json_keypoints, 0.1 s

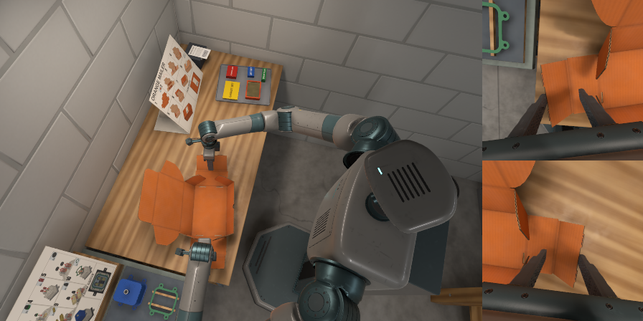R 616 -196 70, -1 3 -100, 40 -92 -4, 71. L 428 218 68, 2 -3 -100, 42 -91 4, 71. Base. Camera 287 305 1329, 14 -40 -90, -91 -41 4
{"right": {"points": [617.4, -200.0, 189.4, 597.5, -154.2, 71.2, 634.0, -237.5, 67.8]}, "left": {"points": [426.2, 222.0, 188.1, 447.5, 176.7, 69.9, 409.0, 259.3, 66.5]}, "base": [0.0, 0.0, 0.000]}

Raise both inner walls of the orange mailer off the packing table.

{"right": {"points": [624.6, -216.0, 184.9, 602.2, -164.7, 69.6, 638.1, -246.7, 61.2]}, "left": {"points": [419.2, 236.1, 184.8, 443.2, 186.3, 69.2, 405.3, 267.5, 61.3]}}
